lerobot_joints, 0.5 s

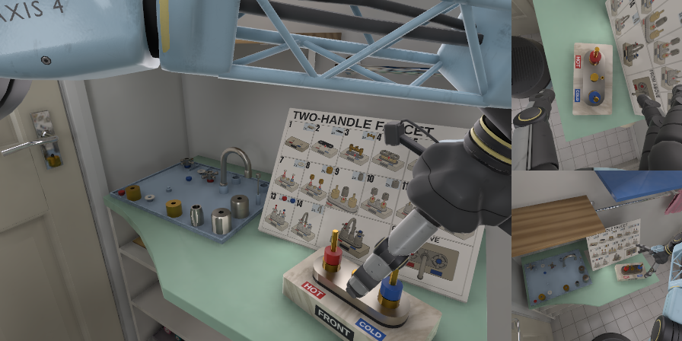R joints 26 24 -19 75 30 92 -34, 643 -334 979, 15 39 -91, 97 -21 7, 150, tips 0 -88 177, 30 124 157, 0 86 178, -30 124 158. Torso joints 172. Camera 249 -393 1250, 72 56 -40, 61 -79 -1
{"j1.pos": 26.4, "j2.pos": 23.9, "j3.pos": -18.9, "j4.pos": 75.1, "j5.pos": 30.0, "j6.pos": 92.1, "j7.pos": -34.4, "grip.pos": 99, "thumb_x.pos": 0.0, "thumb_y.pos": -88.1, "thumb_z.pos": 176.7, "index_x.pos": 30.3, "index_y.pos": 124.5, "index_z.pos": 156.9, "middle_x.pos": 0.0, "middle_y.pos": 85.5, "middle_z.pos": 178.5, "ring_x.pos": -30.3, "ring_y.pos": 123.8, "ring_z.pos": 157.8, "t1.pos": 171.6}

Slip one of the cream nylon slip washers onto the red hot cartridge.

{"j1.pos": 21.1, "j2.pos": 19.5, "j3.pos": -18.2, "j4.pos": 80.3, "j5.pos": 27.2, "j6.pos": 88.3, "j7.pos": -28.3, "grip.pos": 76, "thumb_x.pos": 0.0, "thumb_y.pos": -72.1, "thumb_z.pos": 176.0, "index_x.pos": 30.3, "index_y.pos": 124.6, "index_z.pos": 156.8, "middle_x.pos": 0.0, "middle_y.pos": 65.3, "middle_z.pos": 178.2, "ring_x.pos": -30.3, "ring_y.pos": 124.1, "ring_z.pos": 157.9, "t1.pos": 171.5}
